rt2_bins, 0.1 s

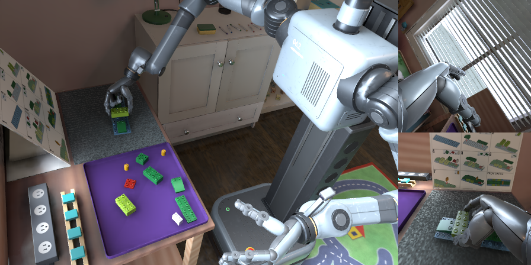R 591 -381 50, 6 52 -85, 97 -24 -9, 38, tips 18 10 123, 27 83 125, 6 45 63, -14 43 56. L 498 320 296, 78 -62 2, -62 -78 8, 96, tips 17 13 122, 29 -106 123, 6 -107 125, -18 -107 121. Base. Camera 731 543 849, -34 -63 -70, -92 38 10

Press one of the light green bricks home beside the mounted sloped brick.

0 128 128 123 130 128 132 197 128 128 128 128 128 128 128 128 128 128 128 128 128 128 128 128 128 128 0 128 128 128 128 128 128 128 128 128 128 128 128 128 128 128
